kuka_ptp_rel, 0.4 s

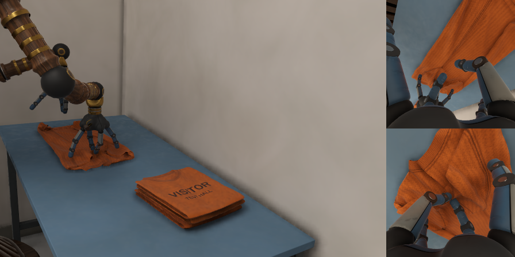R joints 64 38 -113 95 36 -79 -41, 522 -181 839, 0 1 -100, 3 100 1, 0, tips 0 -10 178, 116 0 177, 0 10 178, -116 0 177. L joints -88 -1 70 112 9 -111 -83, 492 75 977, -3 -13 -99, 25 96 -13, 35, tips 0 27 179, 146 0 158, 0 -28 179, -146 0 157. Torso joints 614. Base. Camera -290 -1683 1489, 66 69 -30, 74 -67 7

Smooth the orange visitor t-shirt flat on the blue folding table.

R: PTP_REL {A1 0.02, A2 0.63, A3 0.62, A4 1.67, A5 0.56, A6 -1.48, A7 0.37}
R: GRIP(0.0)
L: PTP_REL {A1 -0.01, A2 -0.04, A3 -0.02, A4 0.02, A5 0.04, A6 0.01, A7 0.05}
L: GRIP(35.4)
